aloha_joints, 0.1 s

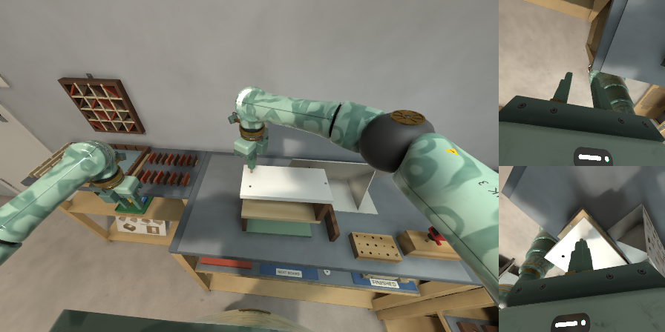R joints 90 -3 -97 57 123 -99 30, 515 33 318, 1 0 -100, 86 -51 1, 0. L joints 18 55 -17 106 102 -125 67, 385 404 237, 1 0 -100, 0 -100 0, 36. Torso joints 494. Base. Head 5 46. Camera 105 7 733, 70 6 -72, 8 -100 0
[0.319, 0.965, -0.298, 1.852, 1.778, -2.181, 1.170, 0.33, 1.569, -0.047, -1.700, 0.986, 2.138, -1.734, 0.530, 0.00, 0.494, 0.000, 0.000, 0.000, 0.081, 0.798]

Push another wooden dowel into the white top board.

[0.323, 0.962, -0.300, 1.847, 1.778, -2.183, 1.169, 0.33, 1.548, -0.054, -1.704, 0.971, 2.119, -1.718, 0.516, 0.00, 0.493, 0.000, 0.000, 0.000, 0.081, 0.798]
